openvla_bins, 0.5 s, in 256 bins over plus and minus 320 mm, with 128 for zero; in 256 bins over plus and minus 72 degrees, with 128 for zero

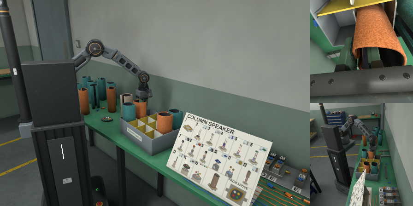R -76 7 1430, -2 93 36, -79 21 -58, 20. Base. Camera 707, 2 -93 -36

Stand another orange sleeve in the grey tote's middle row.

126 104 121 128 124 126 93 128 128 128
